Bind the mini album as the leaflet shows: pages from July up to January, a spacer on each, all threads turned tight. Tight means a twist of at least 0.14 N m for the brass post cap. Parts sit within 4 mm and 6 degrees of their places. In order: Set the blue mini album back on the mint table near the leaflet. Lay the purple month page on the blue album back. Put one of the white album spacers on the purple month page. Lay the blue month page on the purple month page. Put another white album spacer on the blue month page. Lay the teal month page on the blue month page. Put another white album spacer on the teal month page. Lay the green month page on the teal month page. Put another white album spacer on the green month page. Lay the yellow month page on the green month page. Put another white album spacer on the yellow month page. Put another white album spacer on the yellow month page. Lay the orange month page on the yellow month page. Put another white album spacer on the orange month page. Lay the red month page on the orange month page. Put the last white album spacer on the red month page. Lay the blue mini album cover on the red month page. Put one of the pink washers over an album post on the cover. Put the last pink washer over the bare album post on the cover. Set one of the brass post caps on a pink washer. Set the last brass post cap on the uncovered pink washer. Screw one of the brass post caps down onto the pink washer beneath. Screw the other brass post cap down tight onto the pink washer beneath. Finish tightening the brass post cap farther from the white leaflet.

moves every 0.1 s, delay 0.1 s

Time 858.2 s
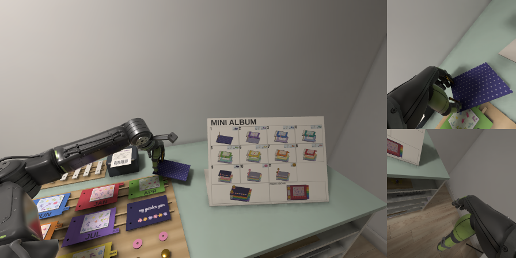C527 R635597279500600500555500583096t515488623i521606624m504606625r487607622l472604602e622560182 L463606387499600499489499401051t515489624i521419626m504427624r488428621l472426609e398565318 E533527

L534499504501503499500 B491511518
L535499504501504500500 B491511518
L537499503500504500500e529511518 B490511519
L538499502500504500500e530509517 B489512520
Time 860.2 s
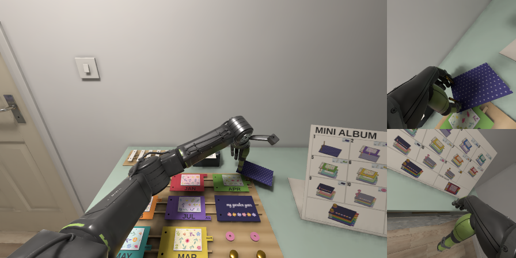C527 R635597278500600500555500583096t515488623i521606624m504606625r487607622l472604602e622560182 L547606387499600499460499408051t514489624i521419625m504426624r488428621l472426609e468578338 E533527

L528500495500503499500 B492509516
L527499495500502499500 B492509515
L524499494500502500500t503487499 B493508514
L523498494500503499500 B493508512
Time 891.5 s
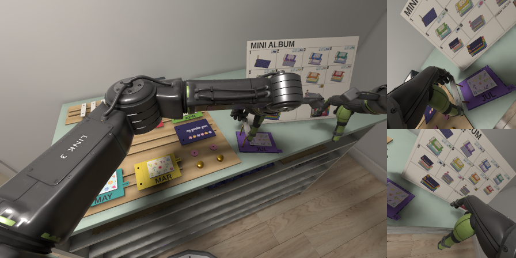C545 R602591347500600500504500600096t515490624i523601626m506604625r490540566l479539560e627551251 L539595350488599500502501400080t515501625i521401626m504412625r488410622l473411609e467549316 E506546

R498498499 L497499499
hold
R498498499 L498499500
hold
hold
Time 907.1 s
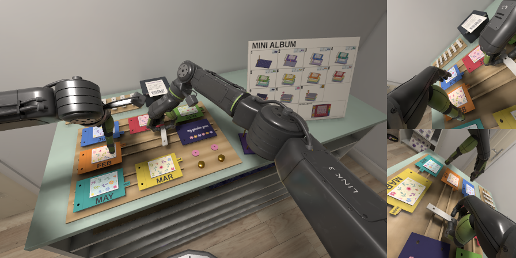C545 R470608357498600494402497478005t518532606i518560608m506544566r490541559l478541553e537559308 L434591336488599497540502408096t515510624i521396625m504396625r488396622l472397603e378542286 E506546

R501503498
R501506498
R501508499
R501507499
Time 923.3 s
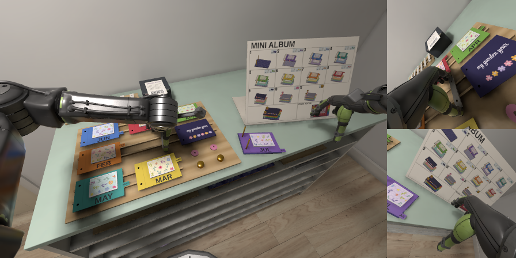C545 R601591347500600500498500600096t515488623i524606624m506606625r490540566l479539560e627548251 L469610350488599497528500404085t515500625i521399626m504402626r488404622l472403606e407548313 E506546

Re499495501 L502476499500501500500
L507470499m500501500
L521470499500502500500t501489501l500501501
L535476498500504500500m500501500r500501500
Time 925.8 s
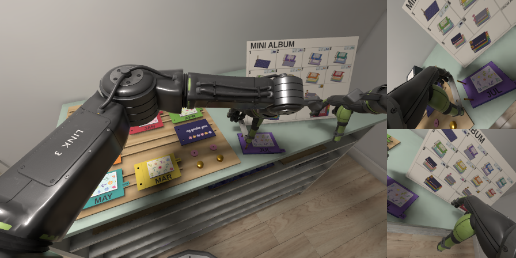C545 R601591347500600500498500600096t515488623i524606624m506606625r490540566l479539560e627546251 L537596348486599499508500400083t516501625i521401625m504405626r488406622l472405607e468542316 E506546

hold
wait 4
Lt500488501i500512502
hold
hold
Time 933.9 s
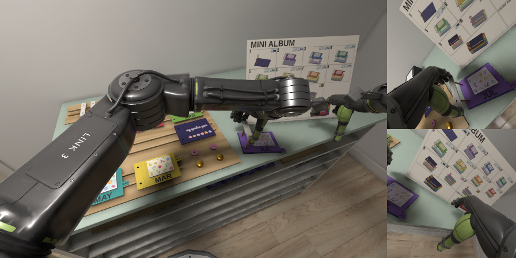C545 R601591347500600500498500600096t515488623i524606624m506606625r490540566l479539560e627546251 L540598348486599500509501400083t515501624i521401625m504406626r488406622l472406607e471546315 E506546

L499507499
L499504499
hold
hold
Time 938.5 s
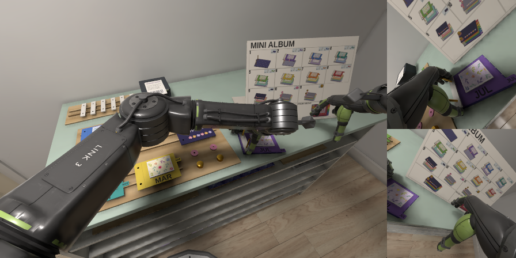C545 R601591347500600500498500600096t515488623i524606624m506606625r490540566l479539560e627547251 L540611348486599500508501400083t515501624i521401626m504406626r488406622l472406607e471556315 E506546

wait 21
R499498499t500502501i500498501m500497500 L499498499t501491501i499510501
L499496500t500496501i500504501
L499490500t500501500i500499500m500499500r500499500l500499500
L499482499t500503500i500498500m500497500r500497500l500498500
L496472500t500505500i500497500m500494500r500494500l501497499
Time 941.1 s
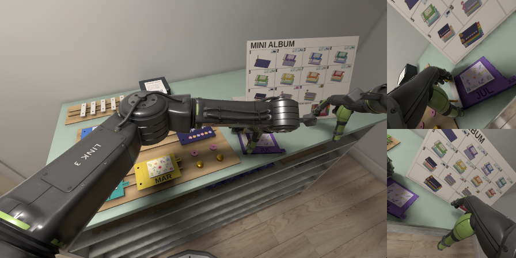C545 R601591347500600500498500600096t515490624i524604625m506604625r490540566l479539560e627547251 L540608348486599500508501400085t515503624i521400625m504405626r488406622l472405607e471555315 E506546

L490466502501499500500t500508499i500495499m500492500r500491500l500490495
L474470505501498500500t500505499m500493500l500492496
L459477510500497500500i500499500r500495500e465485510
Re500499500 L450487513500497500500l500499499
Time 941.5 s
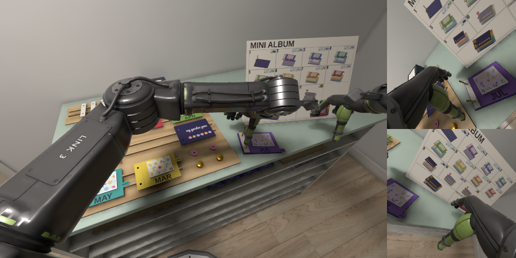C545 R601591347500600500498500600096t515490624i524604625m506604625r490540566l479539560e627547251 L532596350486599500511502401096t515510624i521395624m504397626r488397622l472397603e466549317 E506546

L446494513500497500500e454499509
L446498513500497500500i500501500l500501500e454503506
R498501499 L446502513500497500500l500501501e452502502
R492499501500501500500 L447499514500497500500l500502502
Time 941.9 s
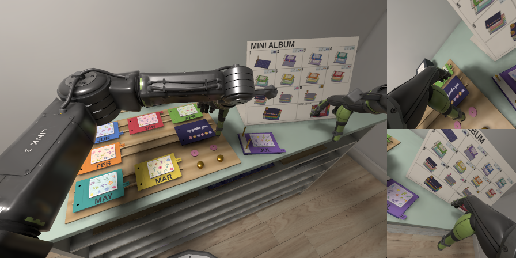C545 R601591347500600500498500600096t515490624i524604625m506604625r490540566l479539560e627546251 L510594356487599500515502401096t515510624i521397625m504396626r488396622l472397603e445547320 E506546

R483499502 L446498514500497500500
R472499505500501499500 L446498513500497500500l500499500
R463499508500502499500 L445499513500497500500
R454498510500502500500 L446499514500496500500e459498488
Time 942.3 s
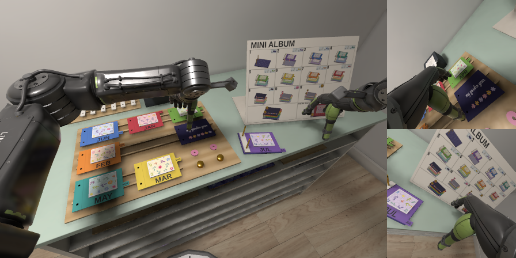C545 R592591349500600500499500600096t515490624i524604625m506604625r490540566l479539560e626546255 L486593362487599499520502402096t515510624i521397625m504396626r488396622l472398603e425547319 E506546

R449498510500502500500 L447499514500496501500
R447499510500502500500e482491535 L447499513501497501500
R446499511500503500500 L446499513501497500500
R446498511 L446499513500497500500
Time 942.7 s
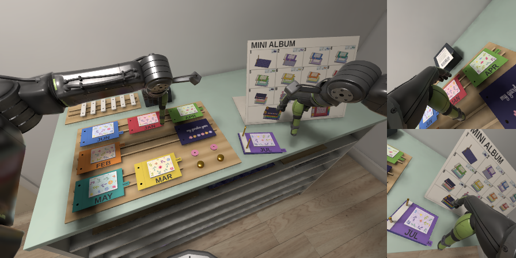C545 R571591354500600500503500600096t515490624i524604625m506604625r490540566l479539560e620544268 L463594368486599499525502403096t515510624i521397625m504396626r488396622l472398604e407547313 E506546

R445499512501502500500 L446499514500497500500
R447499512501503500500 L447499514501497500500e473499481
R446499512500503500500 L447499513501497500500e475499481
R446499512500502500500 L447498513500497500500e479499482
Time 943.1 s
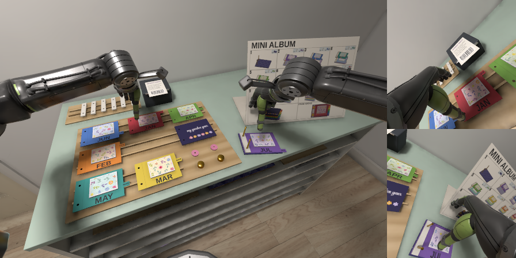C545 R547591359500600500507500600096t515490624i524604625m506604625r490540566l479539560e608542285 L440594375487599498529502404096t515510624i521397625m504396626r488396622l472398604e394548304 E506546

R447499513500502500500e456498532 L447499513500497500500
R449499515501502500500e455497528 L448499513501497500500
R448497517501502500500e451498526 L448497513501497500500
R450501518500503500500e447500523 L448500513500496500500
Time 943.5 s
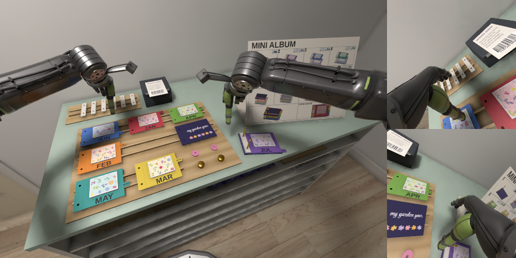C545 R524591366501600500510500599096t515490624i524604625m506604625r490540566l479539560e589540299 L416594381487599498533502406096t515510624i521397625m504396626r488396622l472398604e386548296 E506546

R451501520 L448499514501496500500
R453506521501502500500 L450502513501497501500
R456512520501502500500 L453505512501498501500
R464516516501502501500 L459510510501497500500
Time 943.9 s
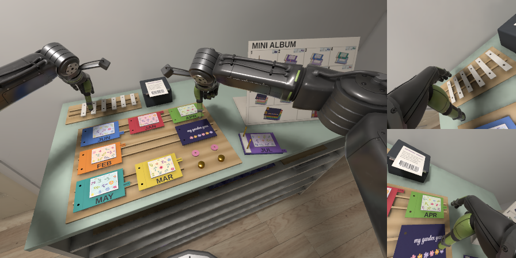C545 R502594376501600499514501599096t515490624i524604625m506604625r490540566l479539560e566541308 L394595387487599497538502407096t515510624i521397625m504396626r488396622l472398604e382549293 E506546

R472517513 L467512508
R481516509501501500500e470518501 L478511505501498501500
R489512505501501500500e480515500 L486509503
R495506502e490508499 L493504501
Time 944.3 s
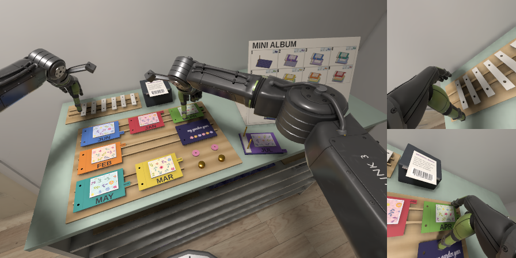C546 R491601381501600499516500599096t515490624i524604625m506604625r490540566l479539560e549548309 L380601390487599497541503409096t515510624i521397625m504396626r488396622l472398604e383551293 E506546

L499499499500500500500
hold
L501498499
hold
hold
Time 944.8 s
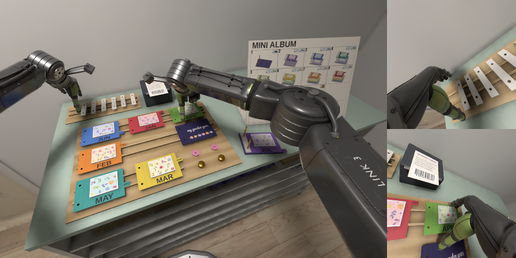C545 R490602382501600500516500599096t515490624i524604625m506604625r490540566l479539560e546550309 L379601391487599497541503409096t515510624i521397625m504396626r488396622l472398604e383552293 E506546

R502499499 L502499499
R503499499 L503498499
hold
hold
hold
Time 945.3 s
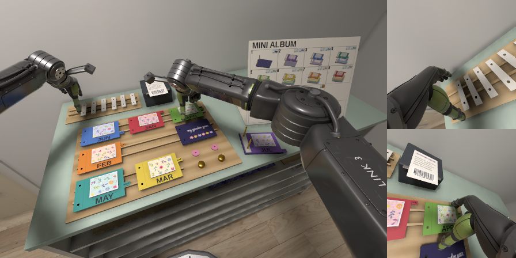C546 R490602382501600500516500599096t515490624i524604625m506604625r490540566l479539560e547550309 L379601391487599497541503409096t515510624i521397625m504396626r488396622l472398604e383552293 E506546

B500500502
B500500511
B500500525
R501498498 B500500540
B500500551
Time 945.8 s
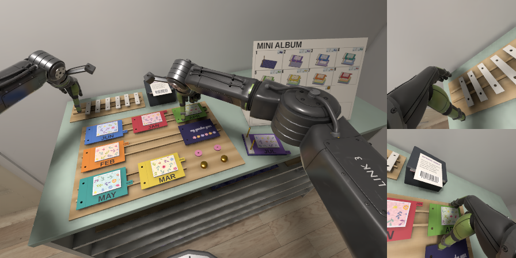C546 R490602382501600500516500599096t515490624i524604625m506604625r490540566l479539560e547550309 L379601391487599497541503409096t515510624i521397625m504396626r488396622l472398604e383552293 E506546

B500500561
B500500568
B500500571
B500500571
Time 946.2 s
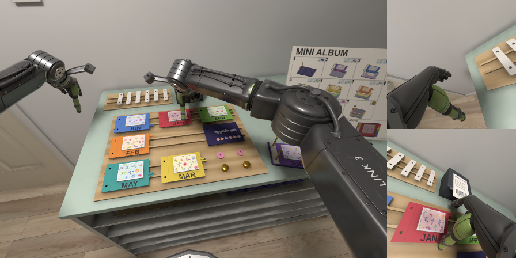C546 R490602381501600500516500599096t515490624i524604625m506603626r490540566l479539560e547550309 L379601391487599497541503409096t515510624i521397625m504396626r488396622l472398604e383552293 E506546

B500500568
Rm500501500 B500500562
B500500554
B500500543
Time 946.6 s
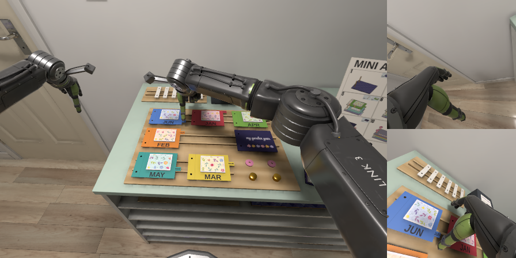C546 R490602382501600500516500599096t515490624i524604625m506603625r490540566l479539560e547550309 L380601391487599497541503409096t515510624i521397625m504396626r488396622l472398604e383552293 E506546

B500500529
B500500515
hold
hold
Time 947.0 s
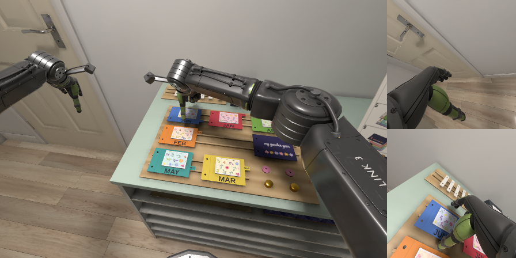C545 R490602382501600500516500599096t515490624i524604625m506604625r490540566l479539560e547550309 L380601391487599497541503409096t515510624i521397625m504396626r488396622l472398604e383552293 E506546

hold
hold
R500499499
R500504499
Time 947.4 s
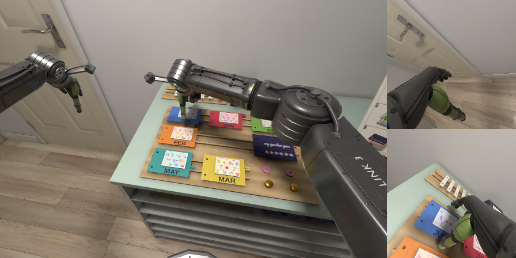C546 R490602382501600500516500599096t515490624i524604625m506604625r490540566l479539560e547550309 L380601391487599497541503409096t515510624i521397625m504396626r488396622l472398604e383552293 E506546

R500510499
R500514499
R500515499501500501500
R500513499
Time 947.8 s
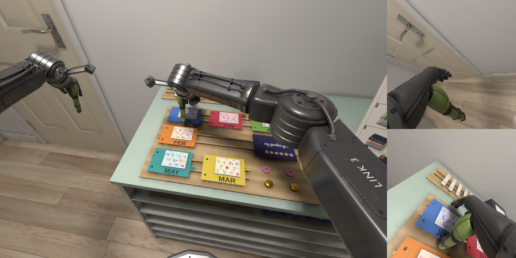C545 R490606382501600500516500599096t515490624i524604625m506604625r490540566l479539560e547552309 L379601391487599497541503409096t515510624i521397625m504396626r488396622l472398604e383552293 E506546

R501509499
R501504499
hold
hold
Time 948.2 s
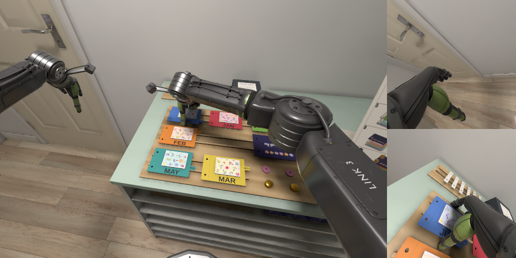C545 R490610382500600501516499599096t515490624i524604625m506604625r490540566l479539560e547555309 L379601391487599497541503409096t515510624i521397625m504396626r488396622l472398604e383552293 E506546

Rt500513501i500489501m500488500
hold
Ri500489500m500488500
R501500498t500502501i500502500m500502500
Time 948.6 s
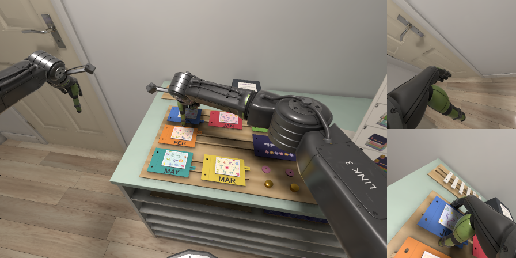C545 R490610382500600501516499599087t515496624i524597626m506597625r490540566l479539560e547555309 L379601391487599497541503409096t515510624i521397625m504396626r488396622l472398604e383552293 E506546

Rt500508502i500501501m500501500r500500498l500501498
Rt501513503i499498502m500498501r500500497l500500497
R501495499i499495502l501500497
R501487499t501512501i499493501m500494501r500500497l501500497
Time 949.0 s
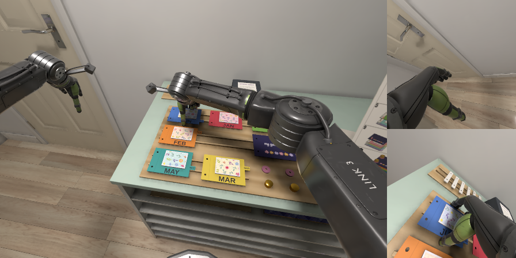C545 R490610382500600501516499599087t515498625i524599626m506599625r490540564l479539558e547555309 L380601391487599497541503409096t515510624i521397625m504396626r488396622l472398604e383552293 E506546

R503477498500499500500t500510501i500492501m500493500r500500497
R508468496l500500498
R518466492500499500500r500500497l500500498
R531470485500498500500
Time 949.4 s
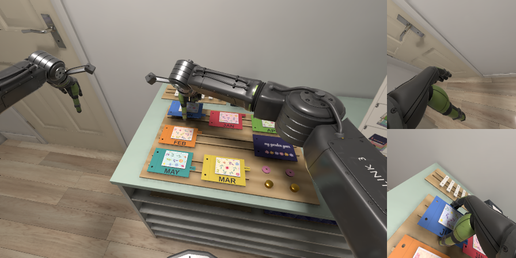C546 R492600381500600501515499599086t515497625i524598626m506598625r491540561l479539555e549550309 L380601391487599497541503409096t515510624i521397625m504396626r488396622l472398604e383552293 E506546

R543479480500497500500i500495501m500495500r500500497l500501498
R549490478500497500500
R551497477500497500500
R551500476499497500500r499501498l500501498e555499481
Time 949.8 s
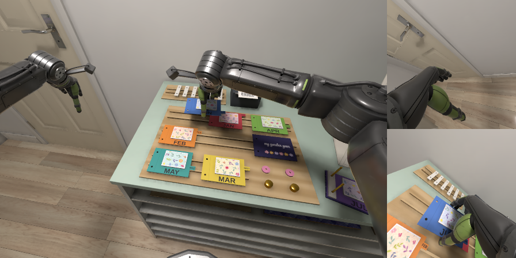C545 R510593373500600502511498599086t515497625i524598626m506598625r491540558l479540553e570546307 L379601391487599497541503409096t515510624i521397625m504396626r488396622l472398604e383552293 E506546

R550500476499497500500e551499478
R550499476499497500500e548501475
R551500476499497500500i499494501r500502499l500501499e548503470
R551500477499497500500e543502468
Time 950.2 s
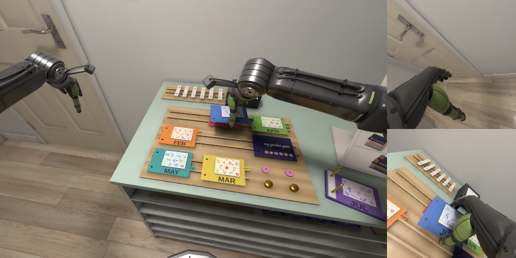C545 R532593362500600501507499600086t515497625i524598626m506598625r490541556l478541551e593547297 L379601391487599497541503409096t515510624i521397625m504396626r488396622l472398604e383552293 E506546

R550499477500497500500e541501464
R549499477500497500500
R545499479499497500500 L501498499
R539499482499498500500
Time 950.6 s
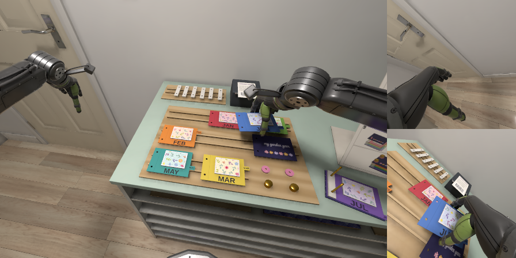C545 R553593353500600501502499600086t515497625i523598626m506598625r490542556l478542551e612547282 L379601391487599497541503409096t515510624i521397625m504396626r488396622l472398604e383552293 E506546

R531499486500498500500
R522499489
R514499493
hold
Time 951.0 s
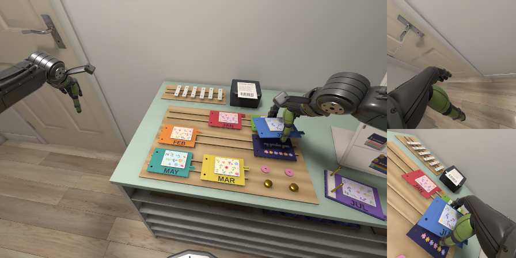C545 R565593347500600502500498600086t515497625i523598626m506598625r490542556l478542551e620549269 L379601391487599497541503409096t515510624i521397625m504396626r488396622l472398604e382552294 E506546

hold
hold
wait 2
B500500499
B500500492
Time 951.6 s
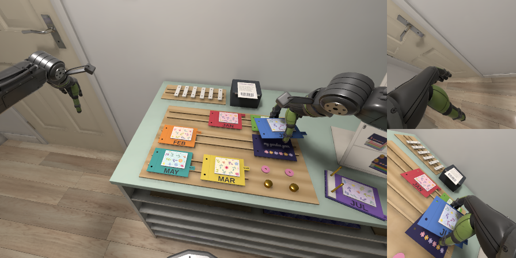C545 R566593347500600501500499600086t515497625i523598626m506598625r490542556l478542551e621549268 L379601391487599497541503409096t515510624i521397625m504396626r488396622l472398604e383552294 E506546

B500500480
B500500465
B500500453
B500500442
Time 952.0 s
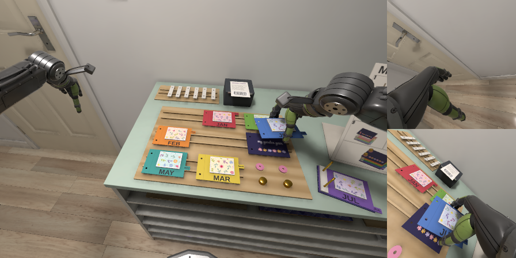C545 R566593347500600501500499600086t515497625i523598626m506598625r490542556l478542551e621549268 L379601391487599497541503409096t515510624i521397625m504396626r488396622l472398604e383552294 E506546

B500500434
B500500429
B500500428
B500500429
